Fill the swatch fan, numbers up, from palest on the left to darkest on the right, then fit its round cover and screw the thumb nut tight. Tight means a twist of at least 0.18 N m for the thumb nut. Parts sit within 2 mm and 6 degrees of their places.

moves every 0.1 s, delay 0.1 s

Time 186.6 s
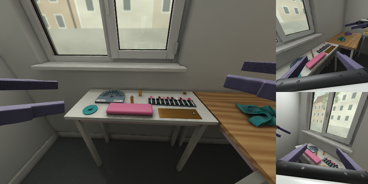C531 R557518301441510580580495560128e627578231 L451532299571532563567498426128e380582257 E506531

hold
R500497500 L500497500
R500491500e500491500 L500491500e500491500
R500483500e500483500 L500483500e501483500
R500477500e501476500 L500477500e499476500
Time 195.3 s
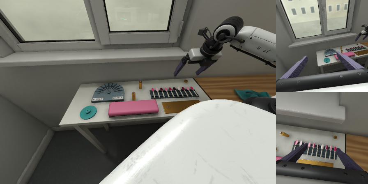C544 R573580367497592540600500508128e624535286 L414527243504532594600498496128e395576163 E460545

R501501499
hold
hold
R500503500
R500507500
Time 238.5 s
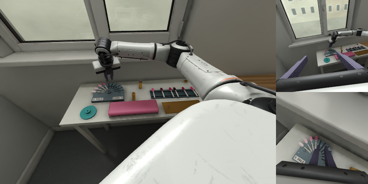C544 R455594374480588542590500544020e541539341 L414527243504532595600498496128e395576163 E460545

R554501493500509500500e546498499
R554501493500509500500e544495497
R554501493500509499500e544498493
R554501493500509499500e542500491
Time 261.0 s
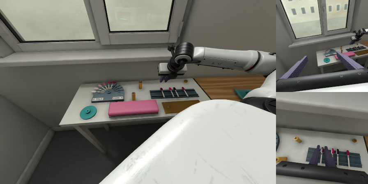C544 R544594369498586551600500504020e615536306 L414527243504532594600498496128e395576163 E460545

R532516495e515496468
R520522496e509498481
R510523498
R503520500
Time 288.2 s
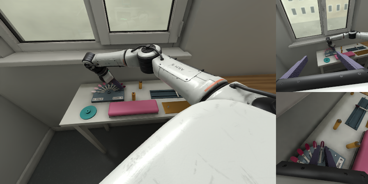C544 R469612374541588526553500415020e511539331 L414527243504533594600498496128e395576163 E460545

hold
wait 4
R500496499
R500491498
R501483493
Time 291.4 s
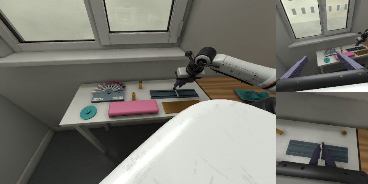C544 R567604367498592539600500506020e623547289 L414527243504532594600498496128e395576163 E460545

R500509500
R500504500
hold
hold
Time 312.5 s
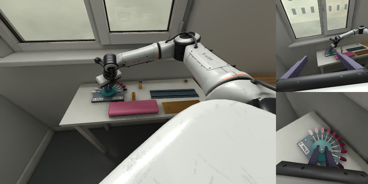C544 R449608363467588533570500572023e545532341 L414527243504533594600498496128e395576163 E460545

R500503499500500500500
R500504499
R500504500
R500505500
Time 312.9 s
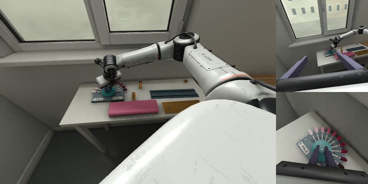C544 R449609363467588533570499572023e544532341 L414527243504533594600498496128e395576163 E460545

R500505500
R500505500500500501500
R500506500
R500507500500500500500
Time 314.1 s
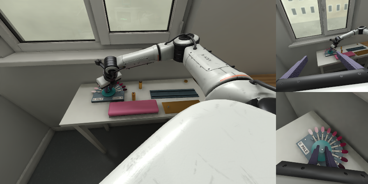C544 R448610363466588533569500572023e545533341 L414527243504532594600498496128e395576163 E460545

hold
R500501501500500500519
hold
hold
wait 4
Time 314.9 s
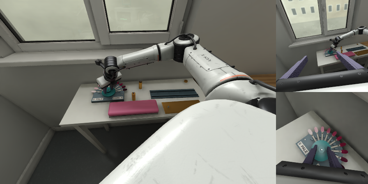C544 R448610363466588533569500572042e545533341 L414527243504532594600498496128e395576163 E460545

R499498500
R499494500
R500485500
R501477500500500500503
R509472502500501500503
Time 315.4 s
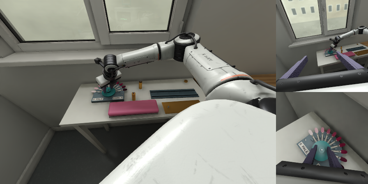C544 R449607363466588533569500572042e545532341 L414527243504532594600498496128e395576163 E460545

R522471505500503500503
R536477509501506500500
R546487511501508500500
R550495513501510500500e544497494
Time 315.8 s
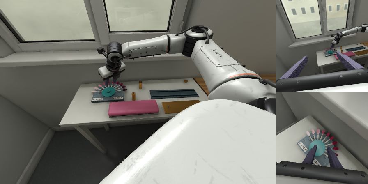C544 R458595365467588536573499569045e554527341 L414527243504532595600498496128e395576163 E460545

R552499513501511500500
R552500512501511500500
R552500512501510500500
R552501513501510500500
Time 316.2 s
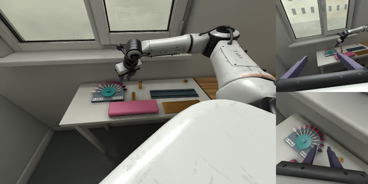C544 R480593371472587542583499556045e574528337 L414526243504532595600498496128e395576163 E460545

R552501513501511500500
R552500513502511500500
R552500512502511500500
R552500512501511500500
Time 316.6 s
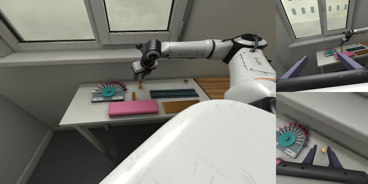C544 R503593376479585548590499543045e591532329 L414526243504532594600498496128e395576163 E460545

R552500512501510500500
R552500512501510500500
R552500512501511500500
R552500512502511500500
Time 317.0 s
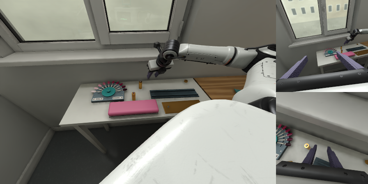C544 R527593382486584552596499528045e605537318 L414526243504532594600498496128e395576163 E460545

R553500512502511500500
R553500512501511500500e517511475
R552500512501511500500e514512477
R551500512502510500500e512510478
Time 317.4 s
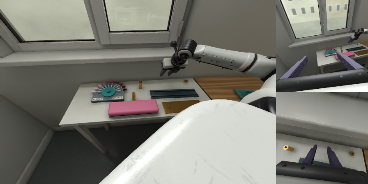C544 R550593387495583555599499511045e615541306 L414526243504532594600498496128e395576163 E460545

R552500512502510500500e510507480
R553500512501511500500e508506483
R553500511501511500500e507506484
R550503511502509500500e506505485
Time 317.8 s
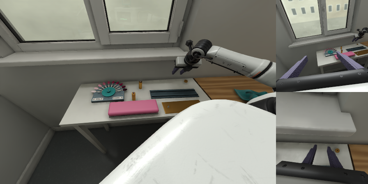C544 R573594393503582557600500495045e620545297 L414527243504532594600498496128e395576163 E460545

R546507510502507500500e505503487
R537513508501505500500e503503491
R525521505e502502494
R513524503e501501497
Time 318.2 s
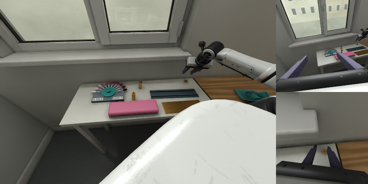C544 R593597397509581558599500484045e622547292 L414527243504532595600498496128e395576163 E460545

R505522501e500500500
R501516500e500500500
R500510500e500500500
R500505500e500500500
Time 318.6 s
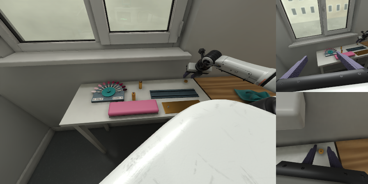C544 R597606398509581558599500484045e622547291 L414527243504532594600498496128e395576163 E460545

Re500500500
hold
hold
hold
R499506500
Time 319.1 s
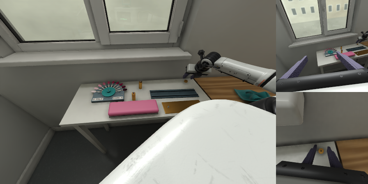C544 R597607398509581558599500484045e622547291 L414527243504532594600498496128e395576163 E460545

R499512500
R499515500
R500513499
R500510499
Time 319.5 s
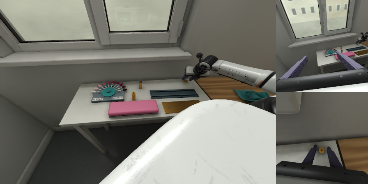C544 R596612398509581558599500484045e622547291 L414527243504532594600498496128e395576163 E460545

R500507500
hold
hold
R500500500500501500460
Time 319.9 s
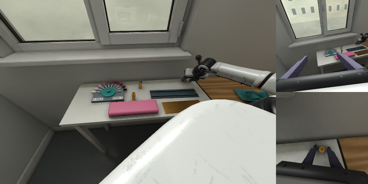C544 R596615398509581558599500484045e622546292 L414527243504532594600498496128e395576163 E460545

R500500500500501500460
R500500500500500500460
hold
R500500500500500500462
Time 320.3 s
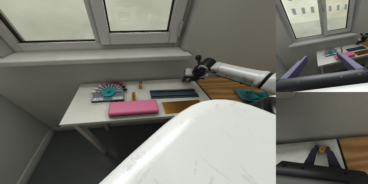C544 R596615398510581558599500483027e622546292 L414527243504532594600498496128e395576163 E460545

R500500500
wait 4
R500496500
R500490500
R500481500e501504496
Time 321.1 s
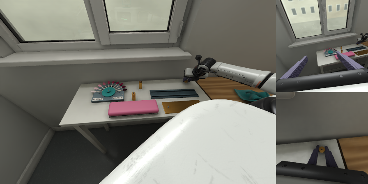C544 R596614398510581558599500483025e622546292 L414527243504532594600498496128e395576163 E460545

R499472500500499500500
R495463499500498500500
R490458498500496499500
R475462495500493499500
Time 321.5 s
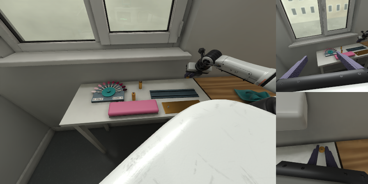C544 R595602397509581558599500485025e622547290 L414527243504533594600498496128e395576163 E460545

R461472492500491500500e497499508
R452485490500490500500e496500510
R447495489500490500500e495497513
R445500488500490500500e494495515
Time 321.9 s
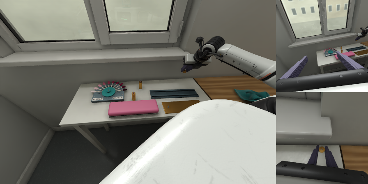C544 R580590394502581559600499497025e621546293 L414527243504533594600498496128e395576163 E460545

R445501488499489501500e492494518
R446500488499489501500e491494519
R446500488500489501500
R446500488500490500500
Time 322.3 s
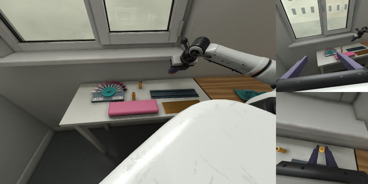C544 R556590389493581558599499513025e618543301 L414527243504533594600498496128e395576163 E460545

R446500487500490500500
R446500487500489500500
R446500488500489501500
R446500488500489501500
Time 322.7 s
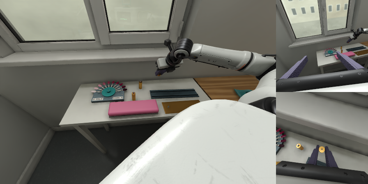C544 R532590383484581557596499529025e611539312 L414527243504533594600498496128e395576163 E460545

R446499488500489501500
R446500487499490500500
R446500487500490500500e465486526
R446500487500489500500
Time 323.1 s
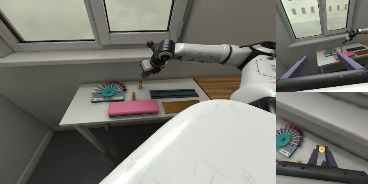C544 R508590377475581553590500544025e598534324 L414527243504533594600498496128e395576163 E460545

R447499488500489501500
R447500487500490501500
R447499487500490501500
R446500487500489500500e460490514
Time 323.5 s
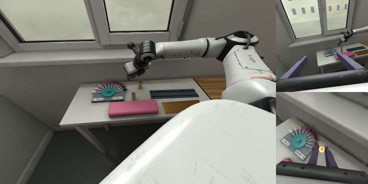C544 R484590371467581548582500557025e582530334 L414527243504533594600498496128e395576163 E460545

R447501487500489500500
R449501488500492501500
R453505488500494501500
R463511491501496501500
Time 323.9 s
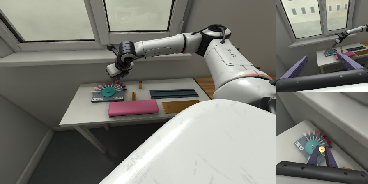C544 R461590366460581542573500569025e563527340 L414527243504533594600498496128e395576163 E460545

R474519494
R486521497500499500500
R495520499
R500515500e498503500
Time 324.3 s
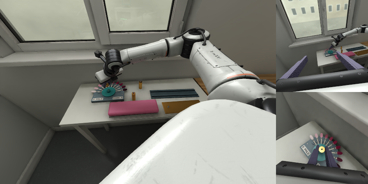C544 R449597363458581541570499571025e550530341 L414527243504533594600498496128e395576163 E460545

R501509500
R500503500
hold
hold
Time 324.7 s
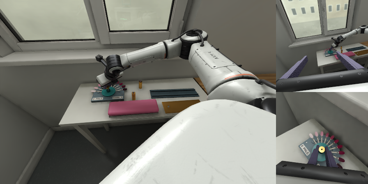C544 R448601363458581541570500572025e550530341 L414526243504532594600498496128e394575162 E460545

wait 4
R501502500
R501505499
R500506499
R500506500
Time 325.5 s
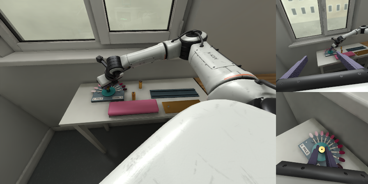C544 R449602363458581541570500572025e550530341 L414526243504532594600498496128e394575162 E460545

R500505500
R500504500
R500503500
R499502500
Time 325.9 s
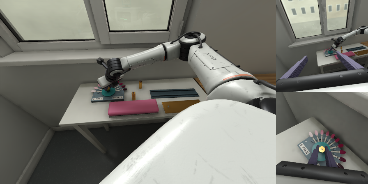C544 R449604363458581541570499571024e549532341 L414526243504532594600498496128e394575162 E460545

hold
hold
R500500500
hold
hold
hold
R500500500500500500511
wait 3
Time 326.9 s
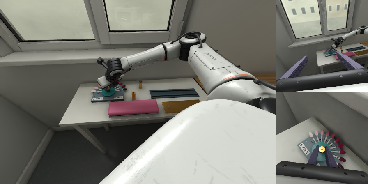C544 R449604363458581541570499571035e550532341 L414526243504532594600498496128e394575162 E460545

R500501500498500498500
R500502500494500494500
R500502500490500490500
R500502499488500488500
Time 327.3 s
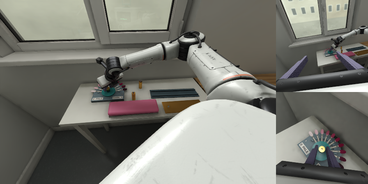C544 R449605363462584538570500572035e548531341 L414526243504532594600498496128e394575162 E460545

R501501499488500488500
R501501499489500489500
R501501499489500489500
R502502499489500488500
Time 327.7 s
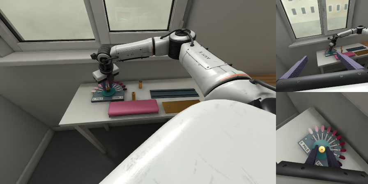C544 R449605362478595522570500572035e538530340 L414526243504532594600498496128e394575162 E460545

R501501499489500488500
R501501499489500488500
R501501499491500490500
R501501499495501495500
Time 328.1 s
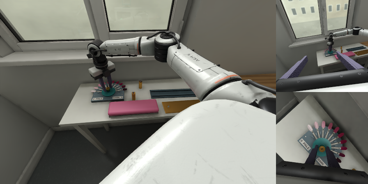C544 R450606362496600504569500572035e524531336 L414526243504533594600498496128e394575162 E460545

hold
hold
hold
hold
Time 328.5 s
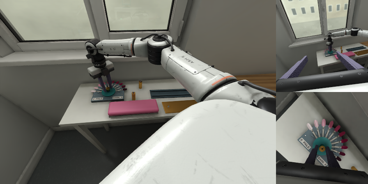C544 R450606361500600500570500571035e520532335 L414526243504533594600498496128e394575162 E460545

R500500501500478500500
R500500500500456500500
R500500500500449500500
R500500500500449500500
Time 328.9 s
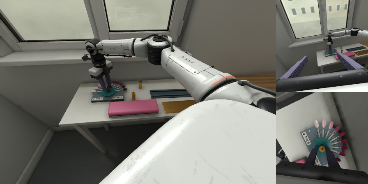C544 R450606361500600500534500594035e520532335 L414526243504532594600498496128e394575162 E460545

R500500500500449500500
R500500500500448500500
R500500500500448500500
R500501500500449500500
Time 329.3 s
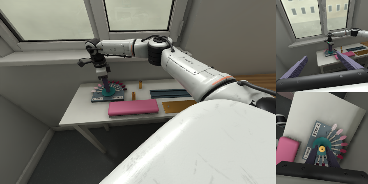C544 R450606362500600500458500591035e520533335 L414526243504532594600498496128e394575162 E460545

R500500500500449500500
R500500500500448500500
R500500500500448500500e499498500
R500500500500452500500
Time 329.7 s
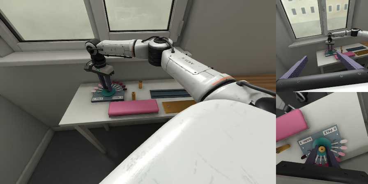C544 R450606361500600500406500534035e520534335 L414526243504532594600498496128e394575162 E460545

R500499500500471500500
R500500500500490500500
hold
R500500500500500500465
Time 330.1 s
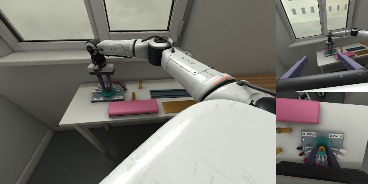C544 R450606361500600500400500498035e520534335 L414526243504532594600498496128e394575162 E460545

hold
hold
hold
R500500500500504500500
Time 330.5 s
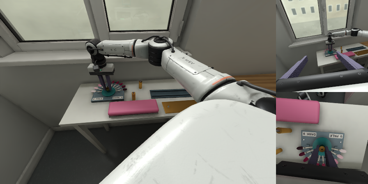C544 R450606361500600500400500498024e520534335 L414526243504532594600498496128e394575162 E460545

R500500500500522500500
R500500500500541500500
R500500500500550500500
R500500500500552500500
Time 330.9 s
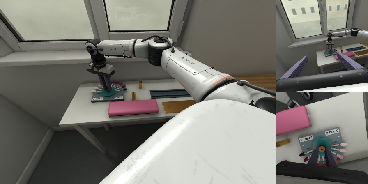C544 R450606361500600500408500540024e520534335 L414526243504532594600498496128e394575162 E460545

R500500500500552500500
R500500500500551500500
R500500500500551500500
R500500500500552500500
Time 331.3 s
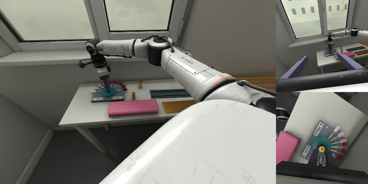C544 R450606362500600500463500593024e520533335 L414526243504532594600498496128e394575162 E460545

R501500500500552500500
R501500499500551500500e500496500
R501500499500551500500
R500500499500548500511
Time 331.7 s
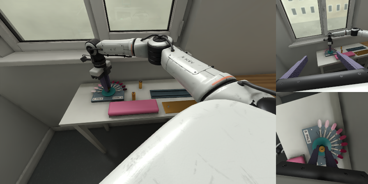C544 R450606362500600500540500592024e520533335 L414526243504533594600498496128e394575162 E460545

R500500499500530500500
hold
R500500499500501500500
hold
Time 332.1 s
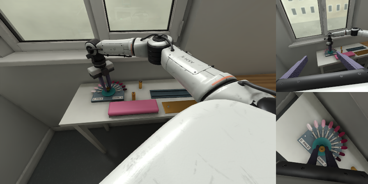C544 R450606362500600500570500571035e520532335 L414526243504533594600498496128e394575162 E460545

hold
R500500500500496500500
R500500500500478500500
R500500500500459500500
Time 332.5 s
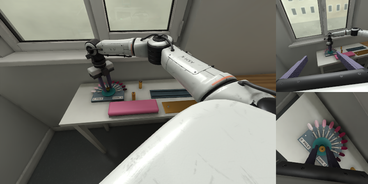C544 R450606361500600500565500576035e520532335 L414526243504532594600498496128e394575162 E460545

R500500500500450500500
R501500500500449500500
R501500500500449500500
R500500500500448500500
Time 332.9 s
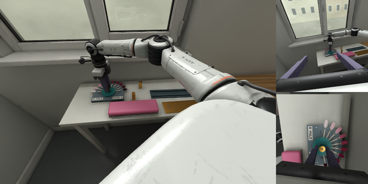C544 R450606361500600500496500600035e520533335 L414526243504532594600498496128e394575162 E460545

R499501500500448500500
R500500500500449500500
R500500500500449500500
R500500500500449500500
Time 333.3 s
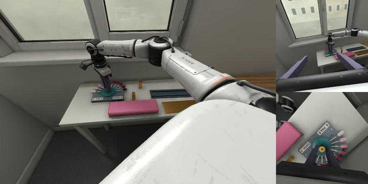C544 R450606361500600500426500568035e520534335 L414526243504532594600498496128e394575162 E460545

R500500500500448500500
R500500500500452500500
R500500500500471500500
R500500500500490499500
